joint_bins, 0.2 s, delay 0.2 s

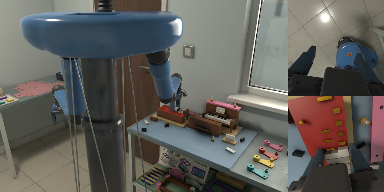R joints 8 30 68 0 -98 -68, 606 -285 824, 0 0 -100, 87 -49 0, 62. L joints 44 -5 112 0 -107 -27, 310 440 809, 0 0 -100, 30 -95 0, 94. Torso joints 675. Base. Camera -1043 -350 1563, 92 16 -37, 17 -99 -1

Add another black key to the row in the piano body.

125 121 146 128 117 141 169 128 128 128 128 128 128 255 128 128 128 128
